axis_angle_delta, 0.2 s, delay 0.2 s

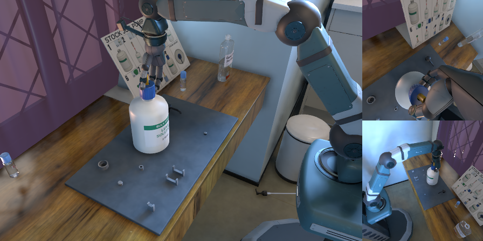R 638 39 234, -1 60 -80, 2 -80 -60, 53, tips 16 13 124, 24 82 125, 6 80 125. Base. Camera 251 712 721, 30 -72 -63, -92 -38 0

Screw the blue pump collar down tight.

position: -0.2 0.3 -0.1; rotation: 0.00 0.00 -1.00 47.8; gripper: 3.8; thumb: 0.3 1.3 -0.1; index: -0.1 -0.8 0.0; middle: 0.0 -0.7 -0.2
base: 0.0 0.0 0.0
